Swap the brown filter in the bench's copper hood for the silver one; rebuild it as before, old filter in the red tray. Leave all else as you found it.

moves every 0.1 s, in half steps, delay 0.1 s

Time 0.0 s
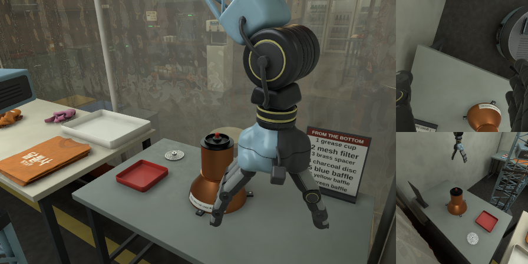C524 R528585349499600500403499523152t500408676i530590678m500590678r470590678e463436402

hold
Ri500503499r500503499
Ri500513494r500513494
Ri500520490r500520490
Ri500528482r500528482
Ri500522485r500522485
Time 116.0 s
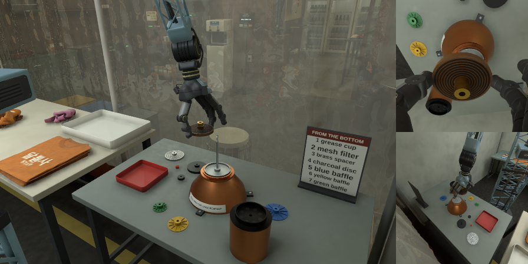C524 R496601482513598487571500570086t500444676i530594676m500554678r470594676e453433442

R404556542500460500500e469516582
R405556541500460500500e461518587
R407554542500462500500e454520594
R410552541500464500500e452522590
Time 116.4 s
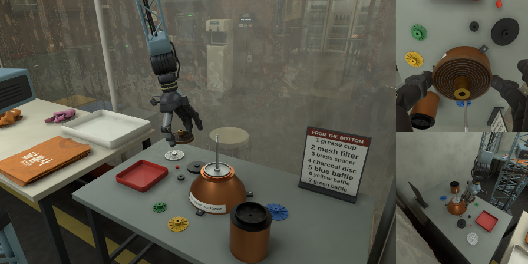C524 R478613490517598491549500587086t500444676i530594676m500554678r470594676e447436458

R411550539500464500500e463528576
R412552538500464500500e474536562
R412552538500462500500e469538566
R411554539500462500500e467542566
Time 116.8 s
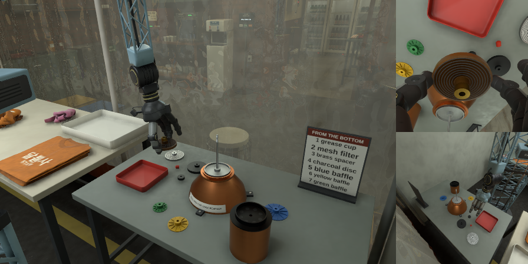C524 R460623498518598495526500597086t500444676i530594676m500554678r470594676e439442474

R407554542500462500500e479546553
R407556542500462500500
R412554540500462500500
R420552535500464500500
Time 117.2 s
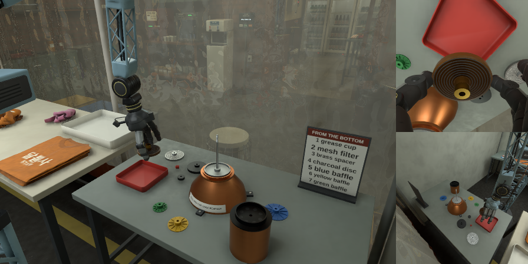C524 R442635507519598500499500600086t500444676i530594676m500554678r470594676e435451486

R438552528502474501500
R458552519502484501500
R483542508502492501500
R493528503
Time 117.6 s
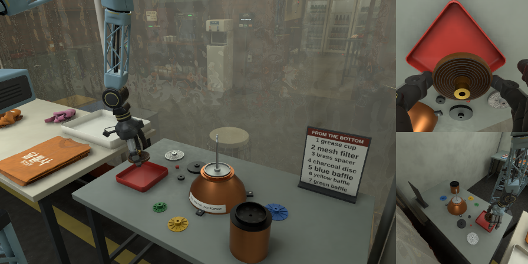C524 R431645512519598503483500599086t500444676i530594676m500554678r470594676e436463491

hold
R499502497500500500500
hold
R500500500
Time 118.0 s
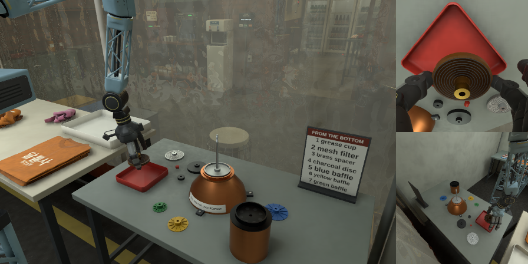C524 R430648512519598503482500598086t500444676i530594676m500554678r470594676e437467492

hold
hold
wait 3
R504506500501498498500
R506518501
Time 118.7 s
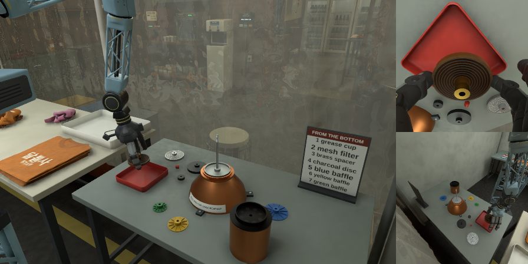C524 R430648512519598503482500598086t500444676i530594676m500554678r470594676e437467492

R511536502501496498500
R512548503500496496500e512550507
R510554499500496496500e511556509
R504548500
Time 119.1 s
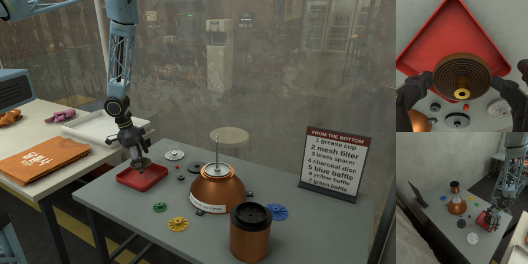C524 R433656512521598504479500598086t500444676i530594676m500554678r470594676e440477493

R503538499
R503526499
R500512500
hold
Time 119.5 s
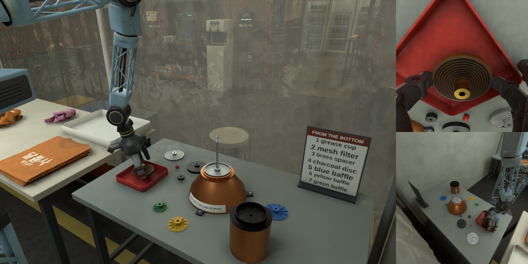C524 R433662512521598504479500598086t500444676i530594676m500554678r470594676e441482493

R500498500
hold
R500500500
hold
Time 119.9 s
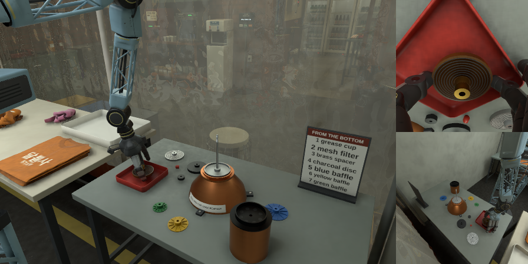C524 R433663512521598505479500598086t500444676i530594676m500554678r470594676e442483493

R500504500
R500508500
R500510500
R500508500
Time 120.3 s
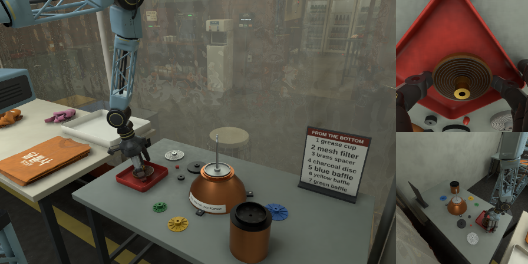C524 R433664512521598505479500598086t500444676i530594676m500554678r470594676e442484493

R500500500
hold
hold
hold
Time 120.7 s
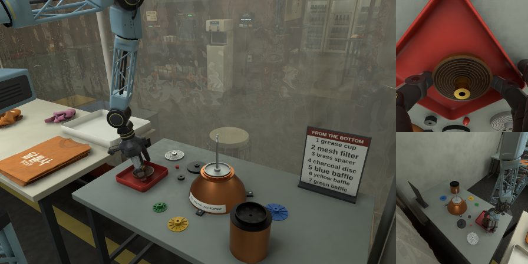C524 R433664512521598504479500598086t500444676i530594676m500554678r470594676e441484493

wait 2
Rt500529495m500453489
Rt500510499m500483499
Rt500499500m500500501
Rm500501500
hold
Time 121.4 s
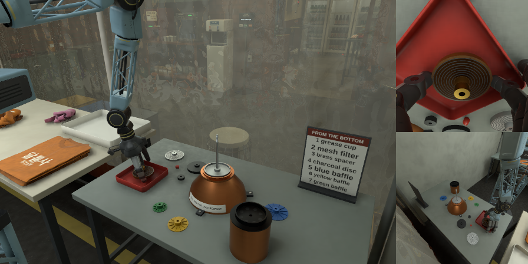C524 R433664512521598504479500598089t500442676i530594676m500555678r470594676e442484493

Rt500500501m500500499
R499498502t500496501i500504498m500502500r500504498
R499490502t500495501m500503500
R500476500i500505498m500503500r500505498
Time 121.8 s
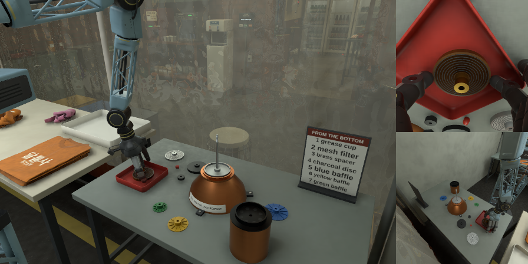C524 R433664512521598504479500598092t500441677i530595676m500556678r470595676e441484493

R500452500t500495500i500513493m500505500r500513493
R502436501t500489499i500527482m500498500r500527483
R511438513499504502500t500493499i500524484m500494500
R519454526498510503500t500499499m500489500
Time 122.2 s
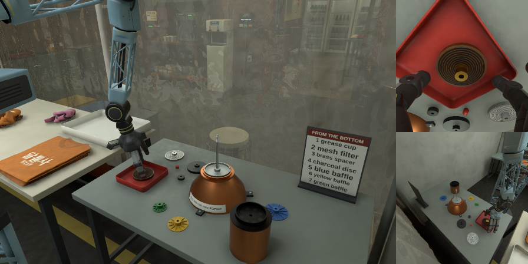C524 R433656513521598505479500598102t500435677i530609668m500560678r470609668e441476492

R527476537499516506500t500504499m500489499
R528492538499516506500t500508499m500488494e455484531
R529500537500516504500t500510500m500488489e452494536
R530500539500514504500t500511500m500489485e468502525
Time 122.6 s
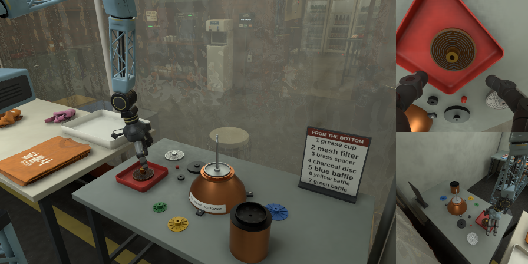C524 R438650518518598502487500599089t500434676i530625657m500547677r470624657e434468495

R532500543500516504500t500512500m500490487e510510495
R537500546500518507500t500511500m500490493e550520467
R539500547500520507500t500510497m500492497e569526453
R542500551502522508500t500510492m500497499e573536449
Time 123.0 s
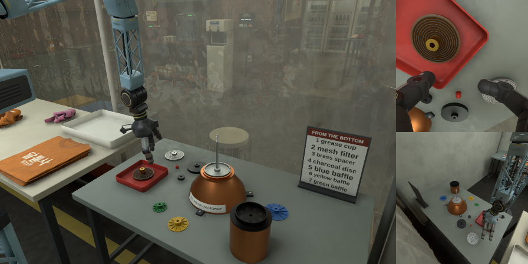C524 R444650527515599500498500600063t500446676i530625657m500532661r470624657e434470496

R549500565501528510500t500511487m500497499e573548446
R563500578503532511500t500511485m500498500e567562452
R569502587503536514500t500510488e557568457
R567502583504534512500t500509493e545574469
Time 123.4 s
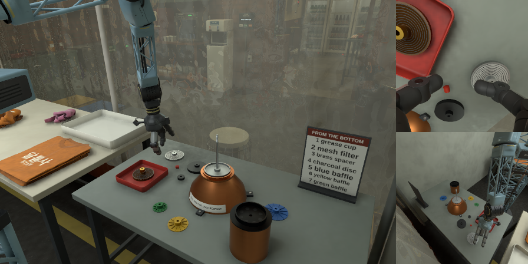C524 R454650540509600498517501599044t500461664i530625657m500528660r470624657e448479486

R557504572505530510500t500506499
R544508555505522508500t500501503i500498502m500490496r500499501
R527514533505514503500t500494502i500500499m500499500r500500499
R511518516t500498500m500501501
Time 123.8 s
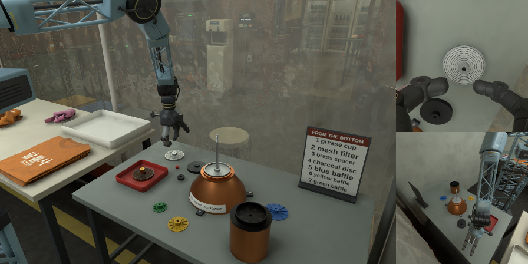C524 R465651554500600499537501593033t500469658i530624657m500525660r470624657e455493481

R501512505503502499500t500503499i500501499m500505502
Rt500509497i500502498m500495498r500502498
R500500500t500516493i500499500m500480490r500501500
Rt500502499i500505496m500502500r500503497
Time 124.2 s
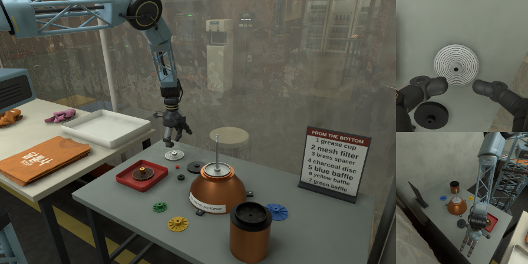C524 R467653556500600500540500592033t500469658i530621660m500525660r470620661e455497481

Ri500503497r500505496
Rt500495503i500503497
R498502499i500505496
R498510496i500503497r500501499
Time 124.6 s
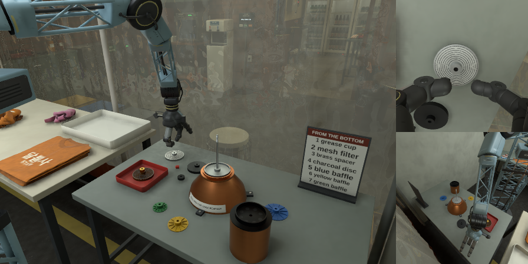C524 R467653556500600500540500592029t500472657i530619662m500525659r470624658e455497481

R495522492i500503497
R496540488i500505496
R494554487i500508493
R495556490
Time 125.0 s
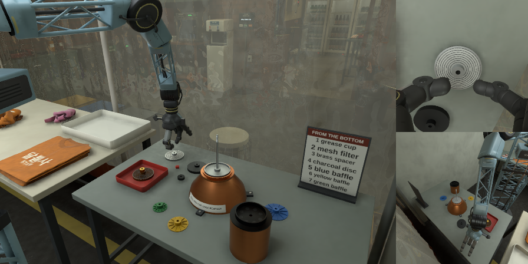C524 R466657555500600500540500592032t500471658i530618663m500526660r470624657e455499482

R498546496i500504496
R500532500
R500520500
R500508500
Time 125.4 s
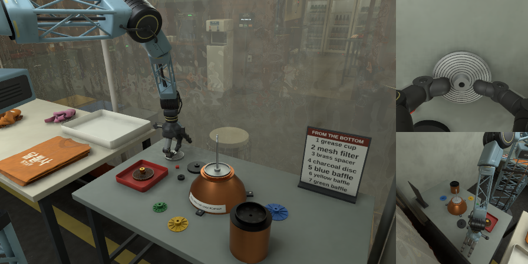C524 R466668554500600500540500592032t500471658i530624657m500527660r470625657e454508483

hold
Rt500502500m500498500
Rt500505500m500496500
Rm500496500
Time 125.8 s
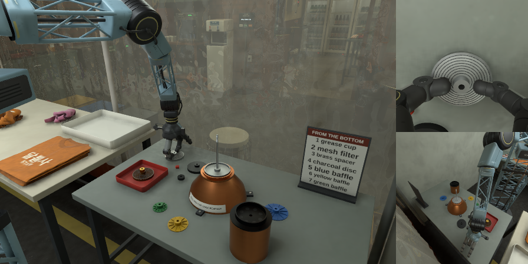C524 R466668554500600500540500592030t500472657i530625657m500526660r470625657e453508483

Rm500496500
Rt500503500m500496500
Rm500496500
Rt500503500m500501500
Rt500501499i500499501m500495498r500499501
R500502500t500507496i500494505m500486493r500494505
Rt500511493i500493506m500477487r500493506
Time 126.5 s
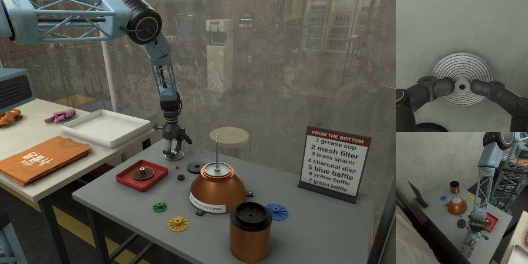C524 R466668554500600500540500592021t500477658i530624657m500522660r470624657e453508483

Rt500512493i500492506m500478487r500492506
Rt500514494i500492506m500477488r500492506
Ri500492506r500492506
Ri500492505r500492505
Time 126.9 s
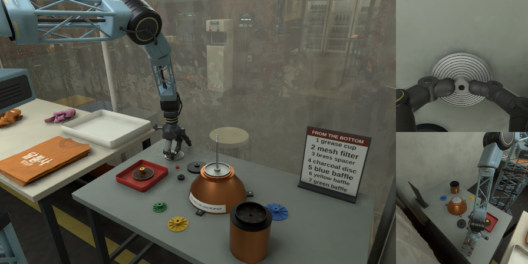C524 R466668554500600500540500592017t500478656i530616664m500519659r470616664e453508483

Rt500513493i500492505r500492505
Ri500492505r500492505
R500496500i500492505r500492505
R500490500i500492505r500492505e504496498
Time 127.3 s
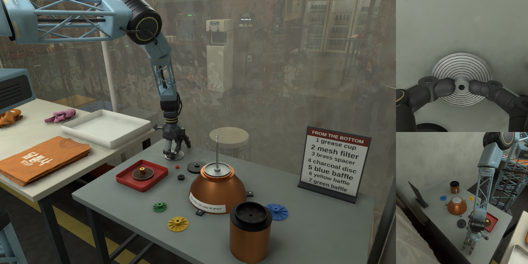C524 R466668554500600500540500592017t500478657i530606670m500519659r470606670e453508483

R500486500i500491504r500492504e508490495
R500482500e508488495
R500480500
R500478500i500498501r500497501
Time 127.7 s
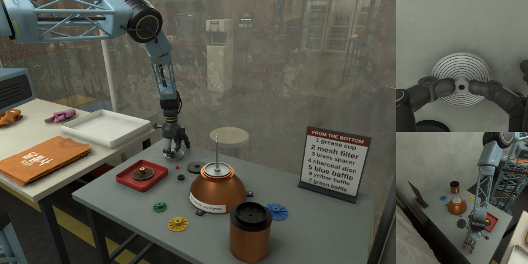C524 R465666554500600500540500592017t500478657i530596675m500519659r470597675e454506482

R503470495
R508458486500504500500
R521444469500508500500
R532434447499512502500
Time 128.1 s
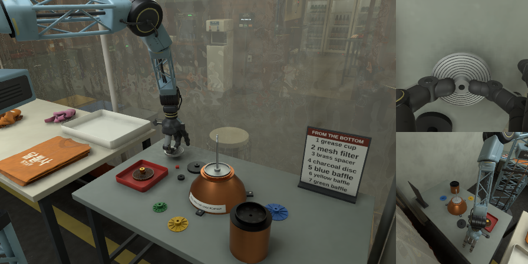C524 R466660553500600501541499591017t500478657i530594676m500519659r470595676e455500481

R543430430499516502500
R548426421499518502500t500514493m500477487e531418437
R549424420497518501500e528420435
R549424420497518501500e527424430
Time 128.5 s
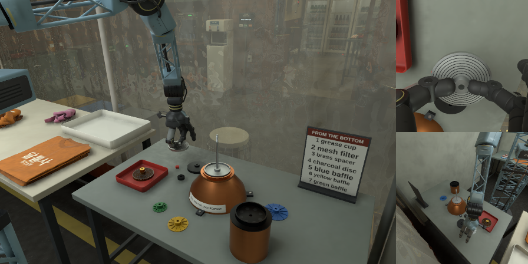C524 R474647540500600501550499587016t500479657i530594676m500518659r470595676e460484472

R549426420499518502500e522426429
R549424420500518500500e519426427
R550424418500518500500
R549424420497520501500
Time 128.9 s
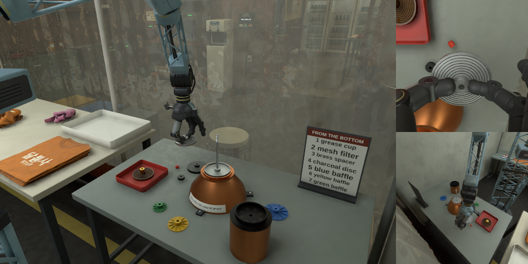C524 R484632524500600501560499580016t500479657i530594676m500518659r470595676e464469458

R549426420497520501500
R548424421499518502500
R549424420499518502500e503442418
R550424418499518502500e502446417
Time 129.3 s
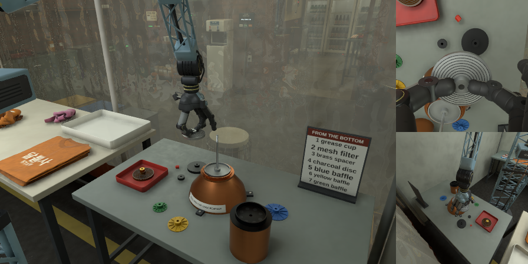C524 R493617508500600500570499571016t500479657i530594676m500518659r470595676e466455444

R549424420500518500500e497446421
R546424420500518500500e492446425
R548430421499518502500e489454430
R547442423499516502500e492466436
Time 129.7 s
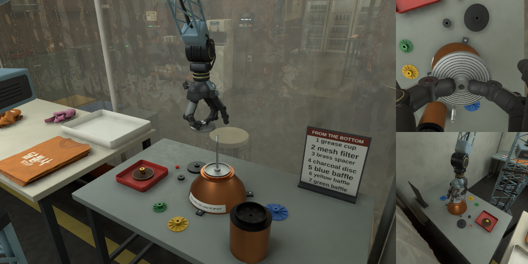C524 R504599490501600501580499561016t500479657i530594676m500518659r470595676e464441424

R544472428499516502500e500484446
R540506435500514500500e511506460
R530532450498510499500e516522477
R517536473e515524495
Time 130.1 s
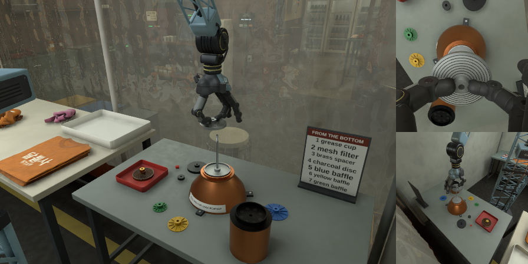C524 R512595478500600501585500553016t500479657i530594676m500518659r470595676e464439416

R504526493500502500500e510516503
hold
hold
hold
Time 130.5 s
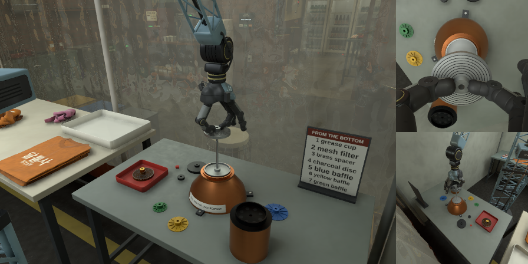C524 R514600474500600500586500551016t500479657i530594676m500518659r470595676e467443415

hold
hold
hold
R500502500
R500506500
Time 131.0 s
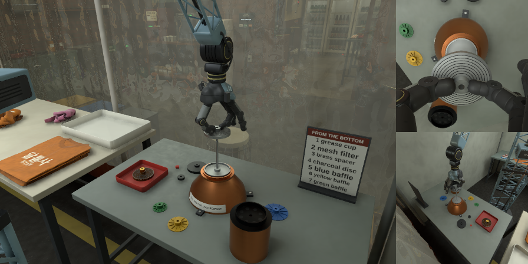C524 R514600474500600500586500551016t500479657i530594676m500518659r470595676e467443416

R497508501
R497510501
R498510499
R500510500
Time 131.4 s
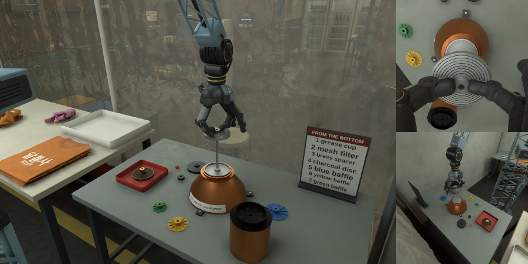C524 R514602474500600500586500551016t500479657i530594676m500518659r470595676e467444416

R500510500
R500510500
R500510500
R500510500
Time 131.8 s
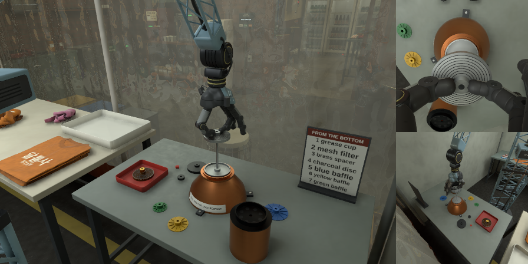C524 R514604474500600500586500551016t500479657i530594676m500518659r470595676e468445417

R500510500
R500510500
R498510499
R498512499
